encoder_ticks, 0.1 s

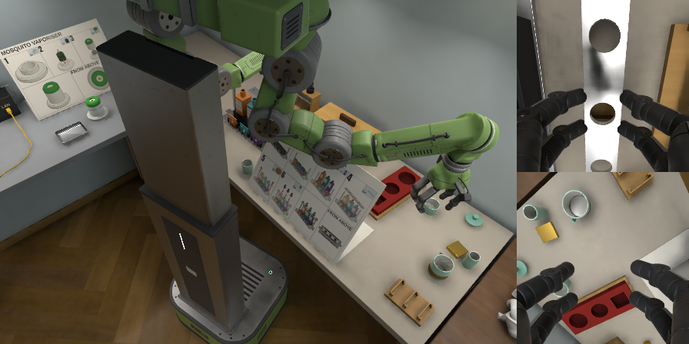R joints 69 -14 70 60 113 156 -87, 228 -579 236, 0 0 -100, -65 76 0, 56, tips 18 -36 146, 18 36 147, -18 36 147, -18 -36 146. L joints -9 8 29 55 144 112 -42, 536 123 61, 0 0 -100, 97 -25 1, 31, tips 18 23 146, 18 -24 146, -18 -24 146, -18 23 146. Torso joints 830. Base. Camera -528 -538 1039, 54 38 -75, 57 -82 -1
2835,1884,2844,2733,3334,3826,1060,56,18,-36,146,18,36,147,-18,36,147,-18,-36,146,1944,2133,2384,2678,3681,3325,1569,31,18,23,146,18,-24,146,-18,-24,146,-18,23,146,830,0,0,2048

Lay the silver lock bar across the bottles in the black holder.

2835,1884,2844,2733,3335,3825,1061,57,18,-36,146,18,36,147,-18,36,147,-18,-37,146,1944,2100,2477,2707,3604,3464,1492,16,18,-8,130,18,19,121,-18,19,122,-18,-20,121,830,0,0,2048
